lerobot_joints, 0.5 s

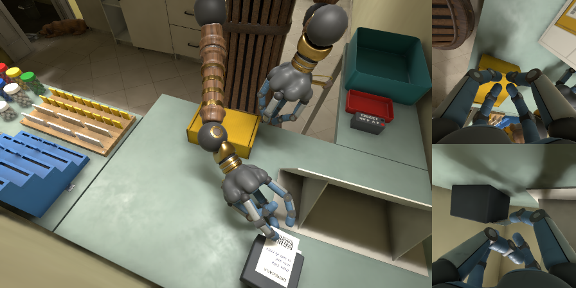R joints -22 30 20 46 62 -35 -138, 903 79 882, 67 64 -38, -39 73 56, 0, tips 0 34 123, 30 0 179, 0 42 179, -30 0 179. L joints -6 7 -8 111 13 -108 -104, 576 66 946, 9 -23 -97, 55 82 -15, 19, tips 0 19 179, 19 0 178, 0 -20 179, -19 0 178. Torso joints 527. Base. Camera 1066 -52 1463, -57 -6 -82, -12 99 1
{"right_j1.pos": -22.0, "right_j2.pos": 30.3, "right_j3.pos": 20.3, "right_j4.pos": 46.0, "right_j5.pos": 62.3, "right_j6.pos": -35.4, "right_j7.pos": -138.0, "right_grip.pos": 0, "right_thumb_x.pos": 0.0, "right_thumb_y.pos": 34.5, "right_thumb_z.pos": 122.7, "right_index_x.pos": 29.6, "right_index_y.pos": -0.3, "right_index_z.pos": 179.0, "right_middle_x.pos": 0.1, "right_middle_y.pos": 42.3, "right_middle_z.pos": 178.8, "right_ring_x.pos": -29.6, "right_ring_y.pos": 0.4, "right_ring_z.pos": 179.1, "left_j1.pos": -6.0, "left_j2.pos": 6.7, "left_j3.pos": -7.9, "left_j4.pos": 111.2, "left_j5.pos": 13.4, "left_j6.pos": -108.5, "left_j7.pos": -103.9, "left_grip.pos": 10, "left_thumb_x.pos": 0.0, "left_thumb_y.pos": 19.1, "left_thumb_z.pos": 178.6, "left_index_x.pos": 19.3, "left_index_y.pos": 0.4, "left_index_z.pos": 178.2, "left_middle_x.pos": 0.0, "left_middle_y.pos": -19.5, "left_middle_z.pos": 178.8, "left_ring_x.pos": -19.4, "left_ring_y.pos": 0.4, "left_ring_z.pos": 178.2, "t1.pos": 527.2, "forward.pos": 0.0, "left.pos": 0.0, "turn_left.pos": 0.0}

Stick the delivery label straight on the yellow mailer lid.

{"right_j1.pos": -22.5, "right_j2.pos": 33.6, "right_j3.pos": 20.3, "right_j4.pos": 40.5, "right_j5.pos": 63.8, "right_j6.pos": -33.0, "right_j7.pos": -140.8, "right_grip.pos": 0, "right_thumb_x.pos": 0.0, "right_thumb_y.pos": 34.5, "right_thumb_z.pos": 121.7, "right_index_x.pos": 29.3, "right_index_y.pos": -0.3, "right_index_z.pos": 178.9, "right_middle_x.pos": 0.1, "right_middle_y.pos": 42.4, "right_middle_z.pos": 178.8, "right_ring_x.pos": -29.5, "right_ring_y.pos": 0.4, "right_ring_z.pos": 179.1, "left_j1.pos": -6.0, "left_j2.pos": 6.7, "left_j3.pos": -7.9, "left_j4.pos": 111.2, "left_j5.pos": 13.4, "left_j6.pos": -108.5, "left_j7.pos": -103.9, "left_grip.pos": 10, "left_thumb_x.pos": 0.0, "left_thumb_y.pos": 19.2, "left_thumb_z.pos": 178.6, "left_index_x.pos": 19.6, "left_index_y.pos": 0.5, "left_index_z.pos": 178.4, "left_middle_x.pos": 0.0, "left_middle_y.pos": -19.2, "left_middle_z.pos": 178.9, "left_ring_x.pos": -19.8, "left_ring_y.pos": 0.4, "left_ring_z.pos": 178.4, "t1.pos": 527.1, "forward.pos": -0.1, "left.pos": 0.1, "turn_left.pos": 0.0}
